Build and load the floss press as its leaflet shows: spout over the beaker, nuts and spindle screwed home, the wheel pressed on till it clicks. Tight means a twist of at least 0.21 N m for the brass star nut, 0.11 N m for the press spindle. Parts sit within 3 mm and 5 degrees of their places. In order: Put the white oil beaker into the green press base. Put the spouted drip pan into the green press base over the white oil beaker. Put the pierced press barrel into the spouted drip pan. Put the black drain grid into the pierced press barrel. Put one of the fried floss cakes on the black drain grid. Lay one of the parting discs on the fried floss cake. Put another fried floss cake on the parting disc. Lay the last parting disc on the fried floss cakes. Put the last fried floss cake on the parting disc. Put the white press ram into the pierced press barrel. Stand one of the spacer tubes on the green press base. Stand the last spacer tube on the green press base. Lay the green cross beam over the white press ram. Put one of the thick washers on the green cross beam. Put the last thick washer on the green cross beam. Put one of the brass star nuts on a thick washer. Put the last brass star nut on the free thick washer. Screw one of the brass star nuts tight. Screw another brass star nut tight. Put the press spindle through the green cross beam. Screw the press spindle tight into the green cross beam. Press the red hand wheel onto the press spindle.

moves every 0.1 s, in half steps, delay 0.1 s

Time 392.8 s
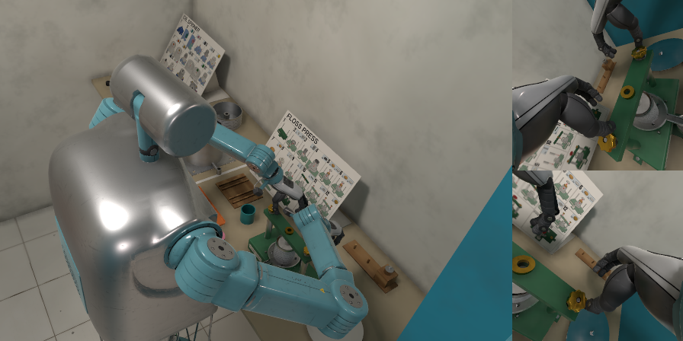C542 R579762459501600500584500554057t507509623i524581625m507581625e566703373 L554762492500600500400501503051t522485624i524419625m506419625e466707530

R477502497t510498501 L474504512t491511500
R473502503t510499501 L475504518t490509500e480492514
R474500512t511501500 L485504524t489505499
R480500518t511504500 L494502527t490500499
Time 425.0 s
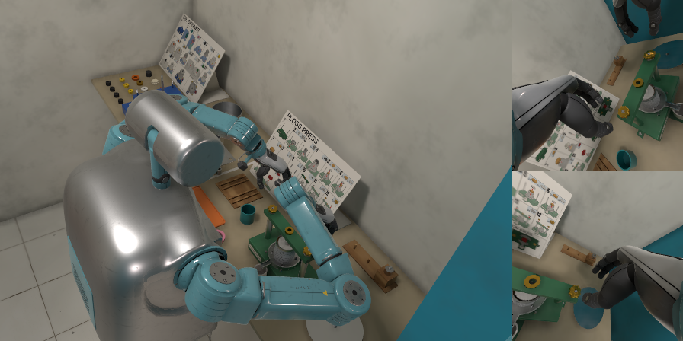C542 R569743455500600500598500522044t516517624i523576625m506577625e573713385 L539743501500600500400500493044t516483624i524424626m506424625e459711545

Re521486508 Le515524509
Re519488507 Le517524508
Re517490508 Le517524508
Re515494509 L500500500e517522508
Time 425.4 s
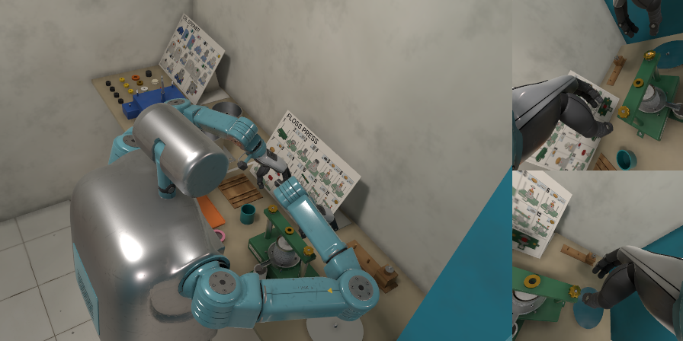C542 R569743455500600500598500522044t516517624i523576625m506577625e578710387 L539743501500600500400500493044t516483624i524424626m506424625e462716547

R500500500e512498508 Le517522508
Re510498508 Le517522508
Re510500507 Le519522507
R500502500e510502507 Le519520507
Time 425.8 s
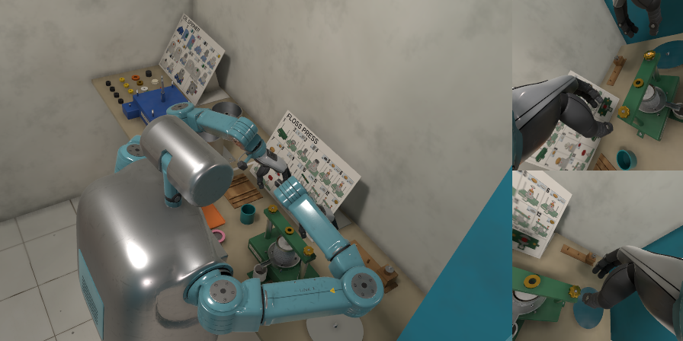C542 R569743455500600500598500522044t516517624i523576625m506577625e580709388 L539743501500600500400500494044t516483624i524424626m506424625e466721548

Re508502507 L500502500e516518506
Re507502506 Le513514505
Re504500505 Le511510504
R500502500 L502502499
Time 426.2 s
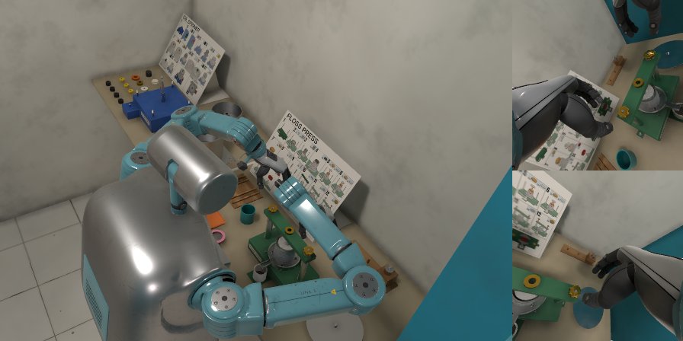C542 R569743455500600500598500522044t516517624i523576625m506577625e582710389 L539743501500600500400500493044t516483624i524424626m506424625e470725549

Re501500502 Le504506500
hold
hold
hold
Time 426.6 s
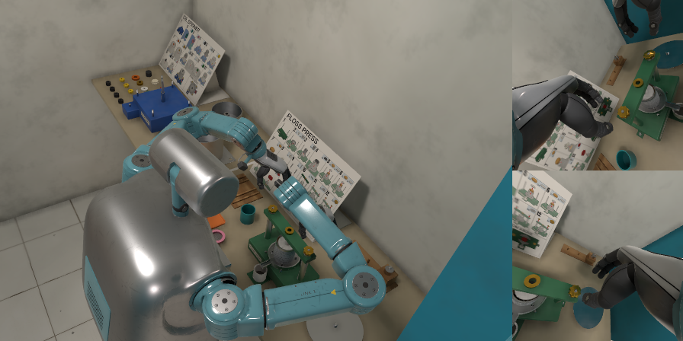C542 R569743455499600500598501522044t516517624i523576625m506577625e583710389 L539744501500600500400500493044t516483624i524424626m506424625e471726550

R517500503e501488488
R537500505e499474478
R561514510500498500500e500470465
R580528512500496500500e499476463
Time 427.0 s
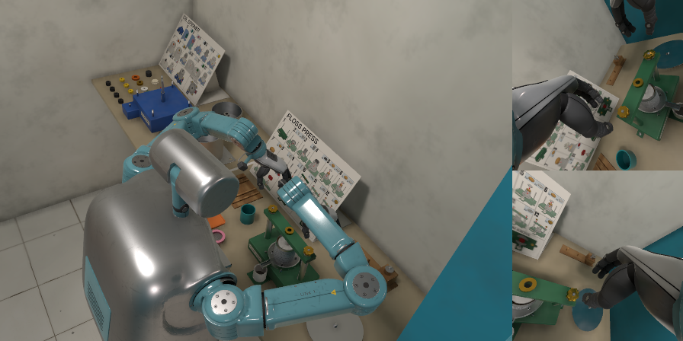C542 R572743456499600500598501522044t516517624i523576625m506577625e583707387 L539744501500600500400500493044t516483624i524424626m506424625e471726550

R593542515e504504470
R600550516502496499500e506526480
R601556516e508542488
R600556516501496497500
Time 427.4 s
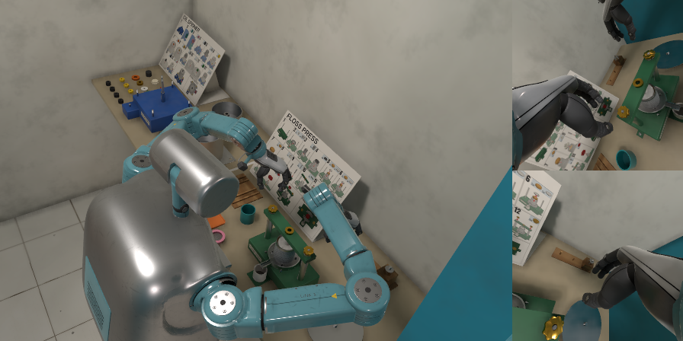C542 R591751459499600499597501524044t516517624i523576625m506577625e583707381 L539744501500600500400500493044t516483624i524424626m506424625e471726550

R597558515
R597560515502496499500
R597562515
R597562515501498497500 L500500500
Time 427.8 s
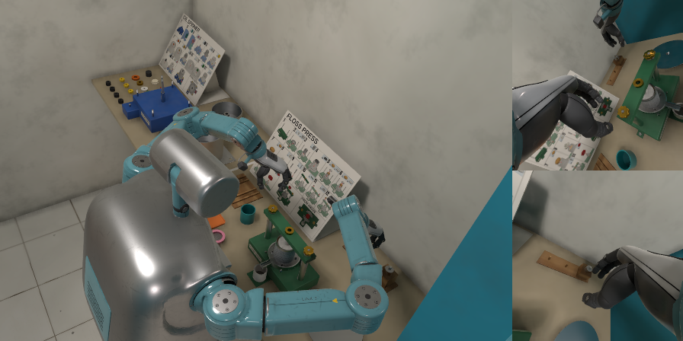C542 R609761462499600499597501526044t516517624i523576625m506577625e584715382 L539744501500600500400500493044t516483624i524424626m506424625e471726550

R593564517501496497500
R591566516e494532540
R578562513e491528544
R562554511501496497500
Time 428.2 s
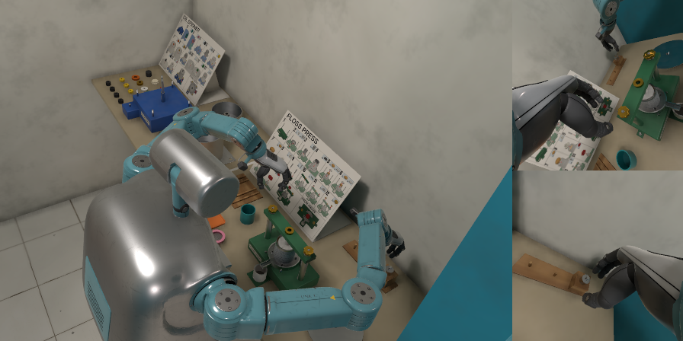C542 R632776465499600500596501528044t516517624i523576625m506577625e583722389 L539744501500600500400500493044t516483624i524424626m506424625e471726550

R538544507
R521532504
R508516503
hold
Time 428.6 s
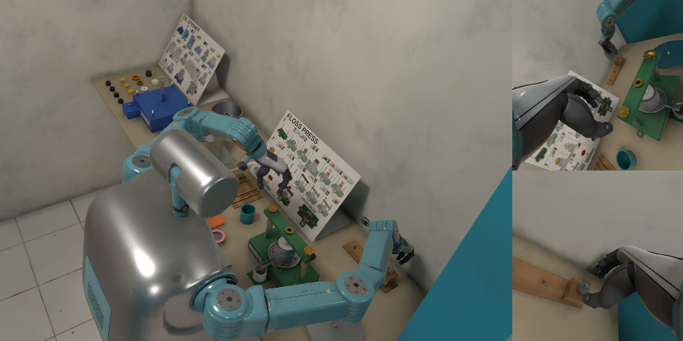C542 R642785466500600500595500530044t516517624i523576625m506577625e582727396 L539744501500600500400500493044t516483624i524424626m506424625e471726550

hold
R500502500
hold
hold
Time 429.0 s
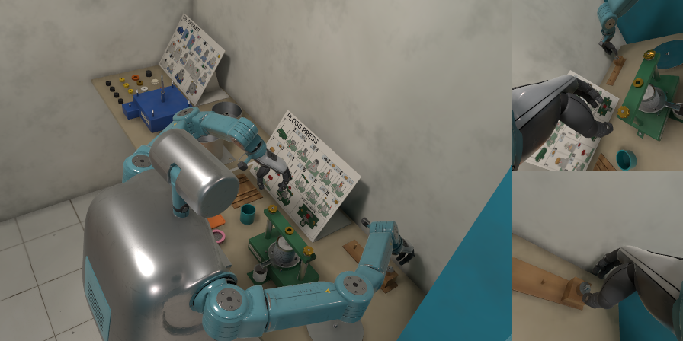C542 R642786466500600500595500530044t516517624i523576625m506577625e581728396 L539744501500600500400500493044t516483624i524424626m506424625e471726550

hold
R498512501
R498524501501498502500
R499538498
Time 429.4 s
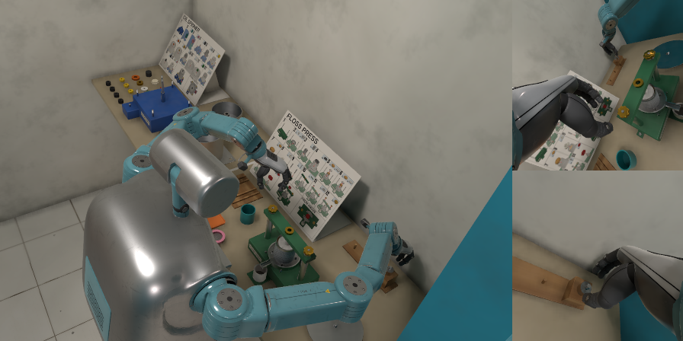C542 R642787467500600500595500530044t516517624i523576625m506577625e581728396 L539744501500600500400500493044t516483624i524424626m506424625e471726550

R500544500
R500536500
R500522500
R500510500
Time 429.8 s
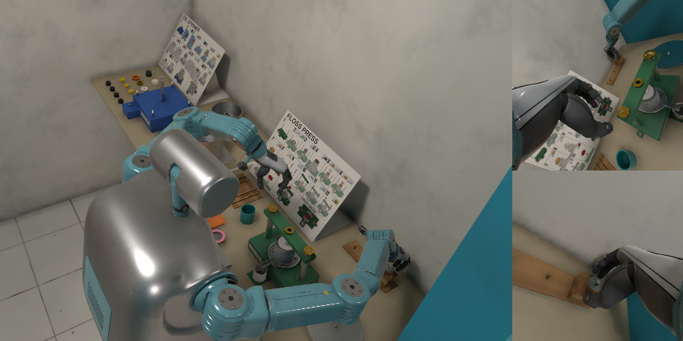C542 R642795467500600500595500531044t516517624i523576625m506577625e581732397 L539744501500600500400500493044t516483624i524424626m506424625e471726550

hold
hold
Rt500503500i500497500m500498500
Rt500505500i500495500m500496500
Rm500496500
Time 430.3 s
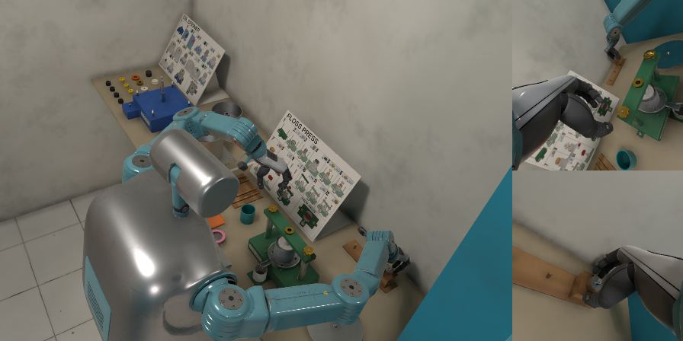C542 R642796467500600500595500531042t516518624i523575625m506575625e580733398 L539744501500600500400500493044t516483624i524424626m506424625e471726550

Rt499504500i500495500m500496500
Rt499503500i500495500m500496500
Rt500503500i500495500m501496500
Rt500503500i500495500m501496500
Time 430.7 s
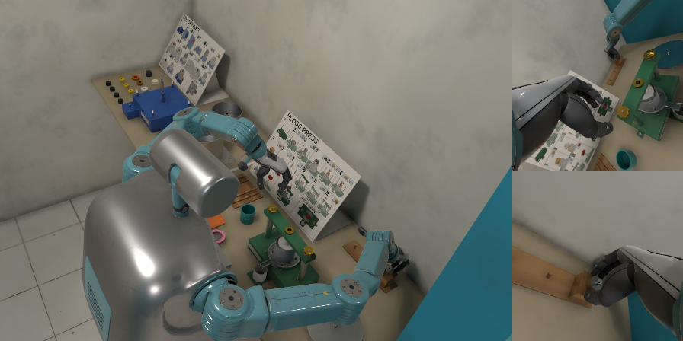C542 R642796467500600500595500531031t515523624i523568625m506570625e580733398 L539744501500600500400500493044t516483624i524424626m506424625e471726550

Rt500503500i500495500m500496500
Rt500503500i500495500m500495500
Rt500503500i501500500m500495500
Ri500498499m500499499
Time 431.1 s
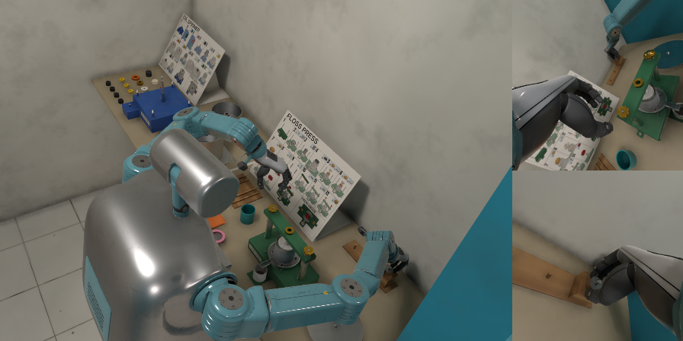C542 R642796467500600500595500531024t515526624i524564626m507566626e580733398 L539744501500600500400500493044t516483624i524424626m506424625e471726550

Rt501511497i499494498m499496498
Rt501514496i499493498m499494497
hold
R500496500t501513497i499493498m500493498
R500480500t501513497i499492498
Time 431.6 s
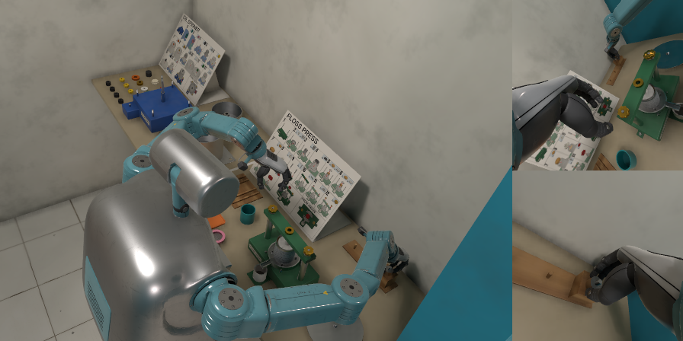C542 R642796467500600500595500531022t515528624i524563625m506566625e580733398 L539744501500600500400500493044t516483624i524424626m506424625e471726550

R500458500t501514496m500492497
R500432500t501515496
R497412499t501516496i498492498m500491497e509452487
R488398499t501518495i498491498e510442482
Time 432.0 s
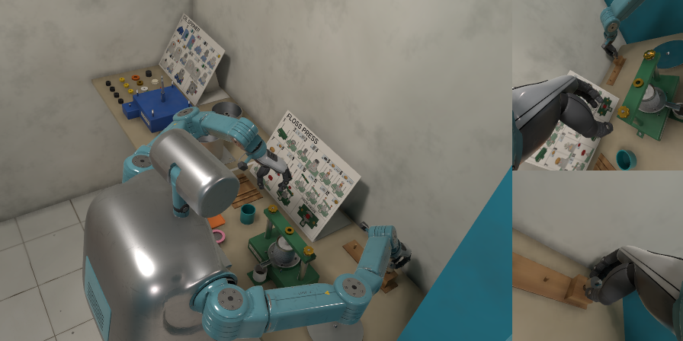C542 R642788466500600500595500531021t515528624i524562625m506565625e581729396 L539744501500600500400500493044t516483624i524424626m506424625e471726550

R478392495t501520494i498490497m500490496
R463396491
R450400487498500501500
R437408487m499490496
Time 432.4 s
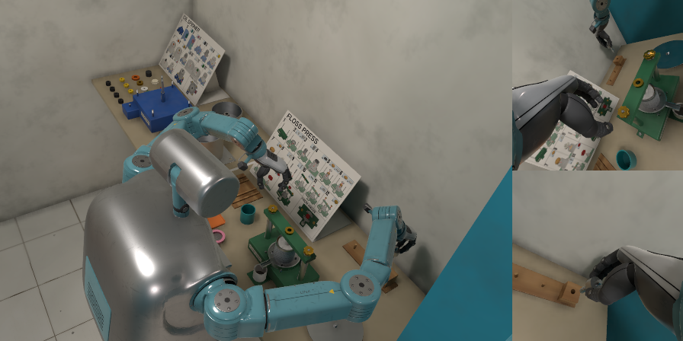C542 R637766465500600501595500531021t515528624i524562625m507565625e583718390 L539744501500600500400500493044t516483624i524424626m506424625e471726550

R427416485e500452465
R419422482
R414428480
R409436480
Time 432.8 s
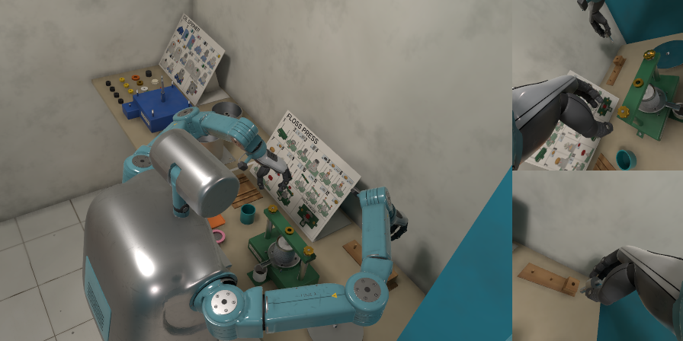C542 R622748462500600500595500531021t515528624i524562625m506565625e583708383 L539744501500600500400500493044t516483624i524424626m506424625e471726550

R408442480
R403446480e492462482
R401450479
R397458476
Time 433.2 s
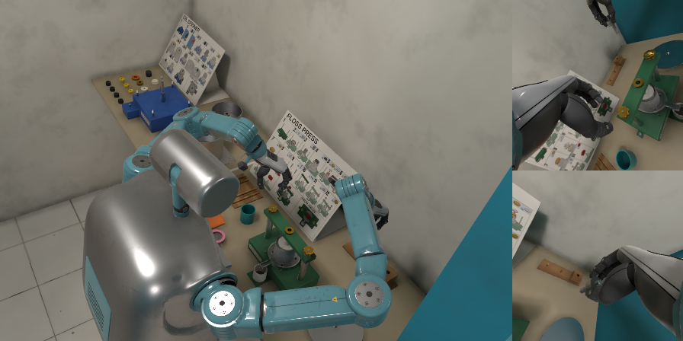C542 R603735458500600500595500531021t515528624i524562625m506565625e582701378 L539744501500600500400500493044t516483624i524424626m506424625e471726550

R395468477
R398488478e488466503
R408508480e486464504
R437526487e495484502
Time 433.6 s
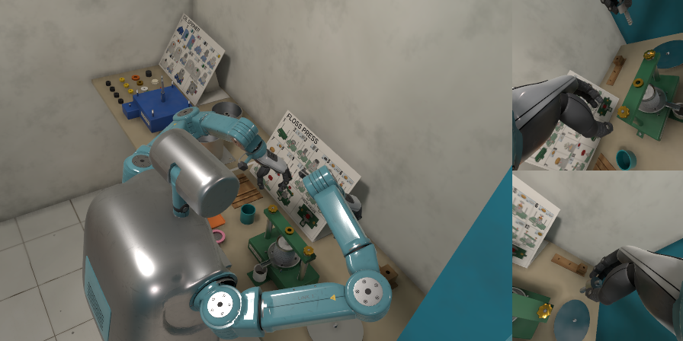C542 R581729453500600500595499531021t515528624i524562625m506565625e580695377 L539744501500600500400500493044t516483624i524424626m506424625e471726550

R466536493e502506505
R487528499e504510505
Re501502502
hold
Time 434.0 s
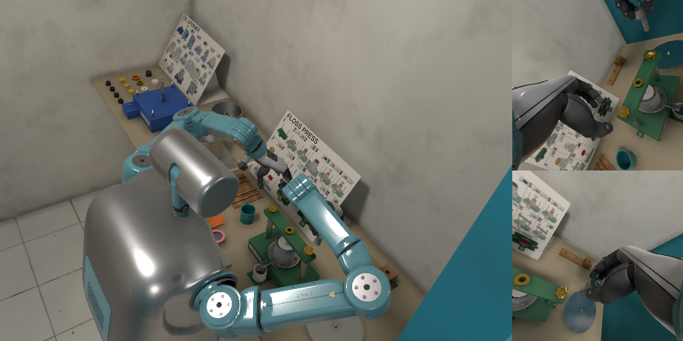C542 R572734451500600500595500531021t515528624i524562625m506565625e580694378 L539744501500600500400500493044t516483624i524424626m506424625e471726550

R500498500
hold
R500500500
Re500498500 L500502500e493496499
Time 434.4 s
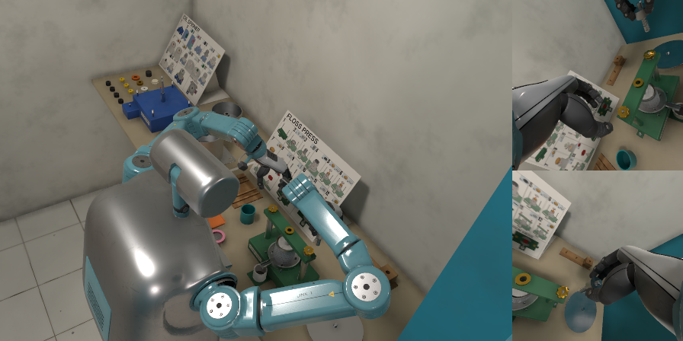C542 R572734451500600500595500531021t515528624i524562625m506565625e579693378 L539744501500600500400500493044t516483624i524424626m506424625e471726550

Le489494500
R500500500e498490496 Le488492499
Re497488497 Le490494498
Re497486497 L501502502e488490497
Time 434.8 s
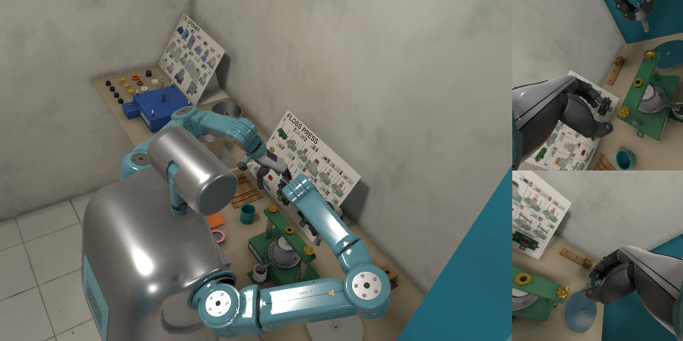C542 R572734452500600500595500531021t515528624i524562625m506565625e579693378 L539744501500600500400500493044t516483624i524424626m506424625e470725549

Re497486497 Le485488496
R500500500e497484497 Le482484495
Re497482497 Le482482495
Re496480495 L500502500e481482493
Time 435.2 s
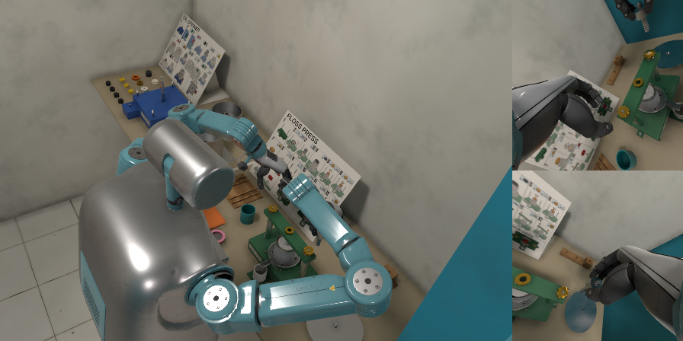C542 R572735452500600500595500531021t515528624i524562625m506565625e579689377 L539744502500600500400500493044t516483624i524424626m506424625e467722548

R500502500e494478496 Le481480493
Re495478498 Le481478493
Re495478498 Le481478493
Re495478498 Le482478490
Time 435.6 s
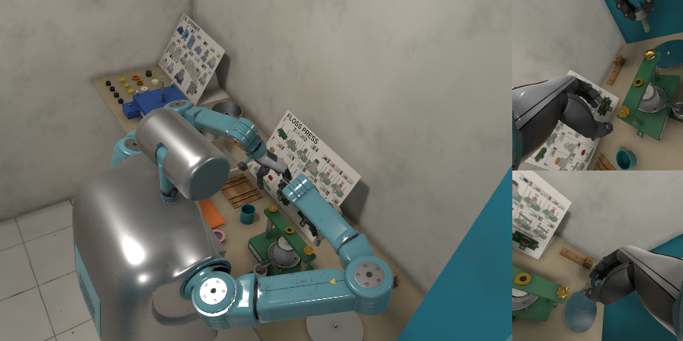C542 R572735451500600500595500531021t515528624i524562625m506565625e577685376 L539744502500600500400500493044t516483624i524424626m506424625e463718547

Re495476498 Le482476490
Re495476498 Le482474490
Re495476498 Le483474492
Re496478500 L500500500e485476491
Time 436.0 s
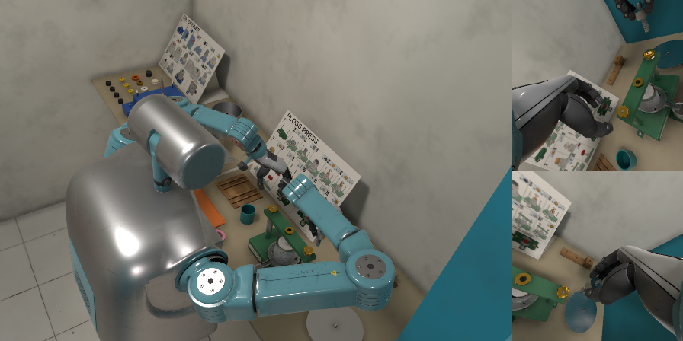C542 R572735451500600500595501531021t515528624i524562625m506565625e576680376 L539744502500600500400500493044t516483624i524424626m506424625e460712545

Re496478500 Le485476491
Re494478501 Le487474491
R499498498e494478501 Le487474491
Re494476501 Le487474491
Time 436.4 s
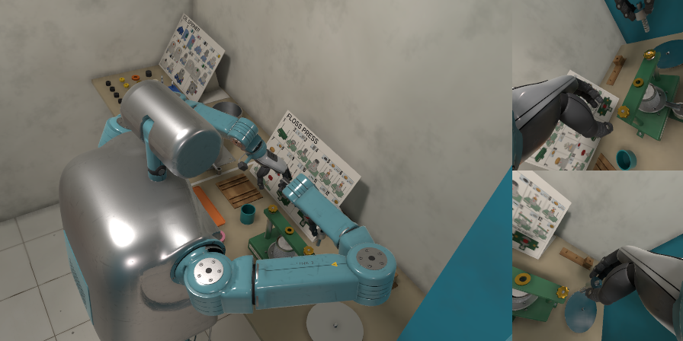C542 R572735451500600500595501531021t515528624i524562625m506565625e575675376 L539744502500600500400500493044t516483624i524424626m506424625e457707543

Re495478502 Le490474492
R498498501e495480502 L500498500e490478493
Re496484502 Le492482493
Re496486502 Le493484494
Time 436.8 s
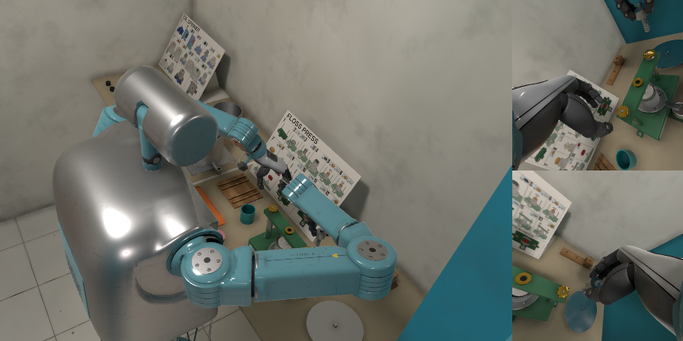C542 R572735451500600500595500531021t515528624i524562625m506565625e574670377 L539744501500600500400500493044t516483624i524424626m506424625e455702541

Re498488501 Le494486496
R500498500e498490501 L500498500e496488495
Re498492501 Le497490497
R500496500
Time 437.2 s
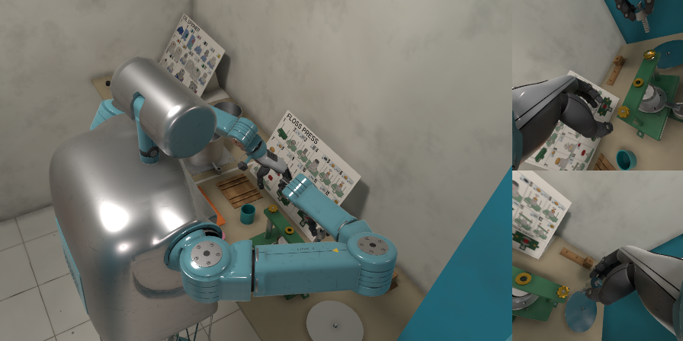C542 R572735451499600500595501531021t515528624i524562625m506565625e573668377 L539744501500600500400500493044t516483624i524424626m506424625e454699540

hold
hold
hold
R492504512500496500500 L487504510500492500500t499505500i500495500m500495500
R483512525500492500500 L473514523500482500500t499510500i500490500m500490500
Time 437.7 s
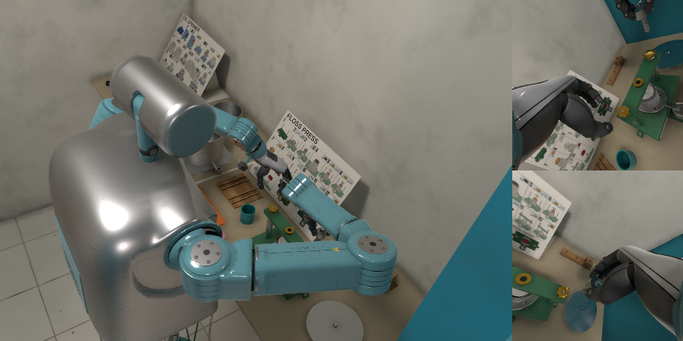C542 R572735451500600500595500531021t515528624i524562625m506565625e573667377 L539744501500600500400500493044t516483624i524424626m506424625e453698540

R470520544500488500500 L456526539500474500500t500511500i500489500m500489500
R460526558502484499500e489514558 L442534551500470500500
R454530567502482499500 L432540557500466500500
R453532570500484500500 L427542562500466500500
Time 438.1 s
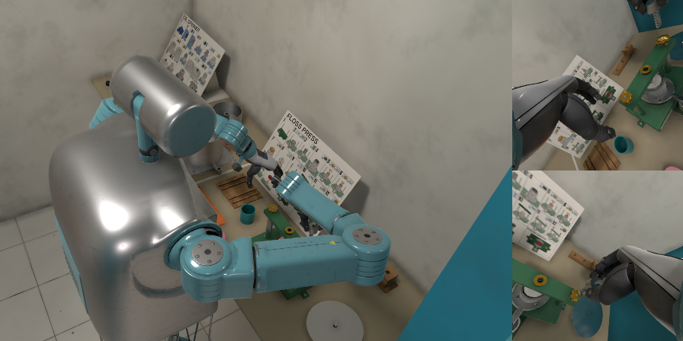C542 R566739460500600500592500539021t515528624i524562625m506565625e572670386 L531749509500600500403500476066t515493624i524413626m506413625e444699541

R456530564500484500500 L427544562500466500500
R464522551502484499500 L428542563502466499500
R475514533502486499500e487506530 L427542562500466500500
R487508519502488499500 L425544562500466500500
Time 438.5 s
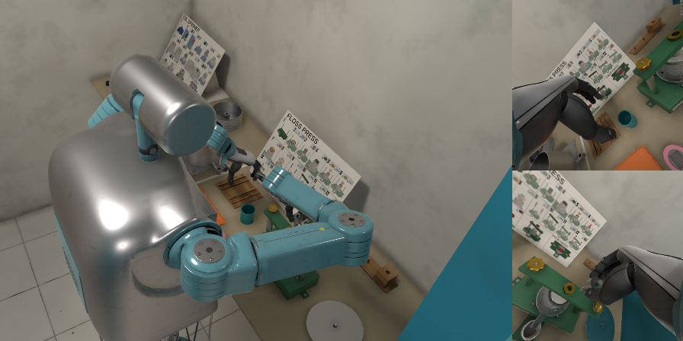C542 R557745473500600500587500549021t515528624i524562625m506565625e568675398 L516758522500600500412500453068t515495624i524412626m506412625e428699542

R495502509 L425544562500466500500
L428544563500466500500
R500500500 L428542563502464499500
L425542562503464501500e466478498
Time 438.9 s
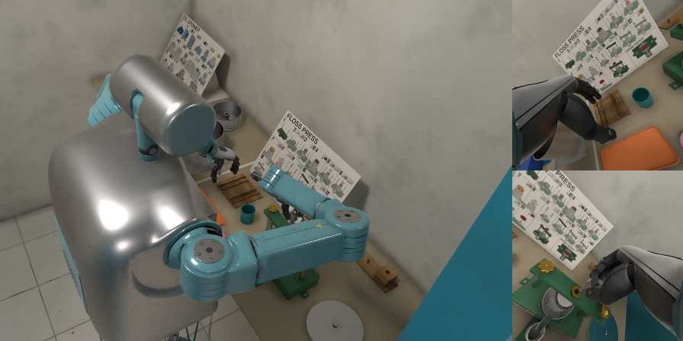C542 R555746476500600501584499554021t515528624i524562625m506565625e567675400 L500767536501600500427500432068t515495624i524412626m506412625e415695541

L425544562501466502500
L428542563500466500500
L427544562500466500500
L428542563500466500500
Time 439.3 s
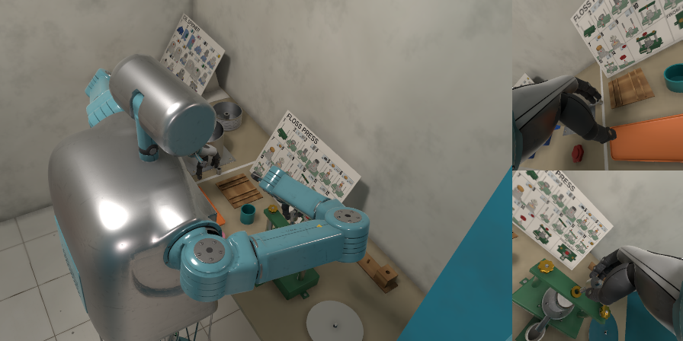C542 R556746476500600501584499554021t515528624i524562625m506565625e567675400 L484777550501600500446501416068t515495624i524412626m506412625e408691540

L426542564500466500500
L425542562500466500500
L425544562503466501500
L428544563503466501500
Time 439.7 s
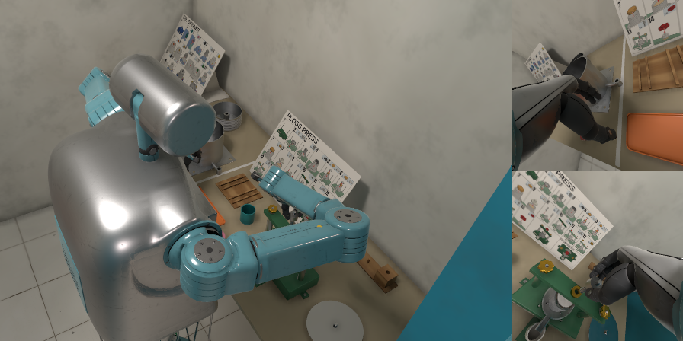C542 R555746476500600501584499554021t515528624i524562625m506565625e567675400 L469786563501600500469500405068t515495624i524412626m506412625e405690539

L427544562500466500500
L429542561500466500500
L437536555501466502500
L448530545503466501500
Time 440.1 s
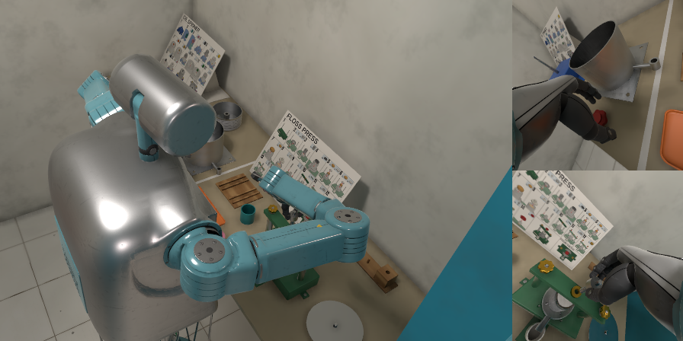C542 R555746476500600501584499554021t515528624i524562625m506565625e567675400 L453795577500600501494501400068t515495624i524412626m506412625e404693538

L461522531502470499500
L476514520500478500500
L489506509501488502500
hold
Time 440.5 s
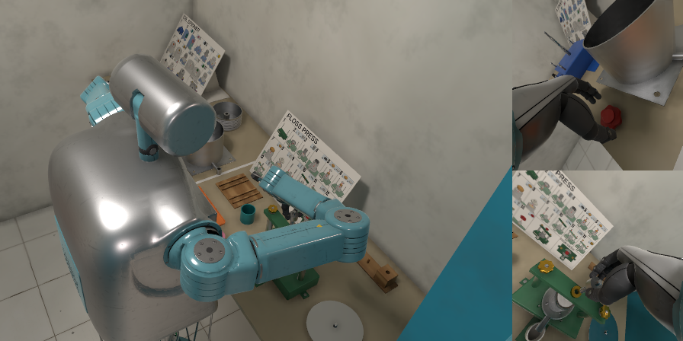C542 R556746476500600501584499554021t515528624i524562625m506565625e567675400 L445800584500600501514501401068t515495624i524412626m506412625e406697537

hold
hold
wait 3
R500500500
R499504503501500502500
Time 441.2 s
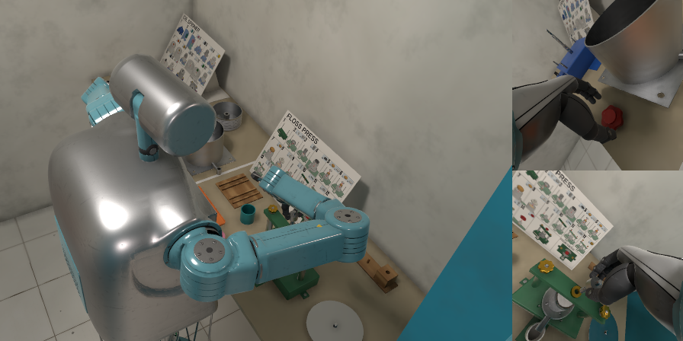C542 R556746476500600501584499554021t515528624i524562625m506565625e567675400 L444800585499600502517502401068t515495624i524412626m506412625e406697537

R498508505
R499508503501500502500
R500508500501500502500
R500510500501500502500
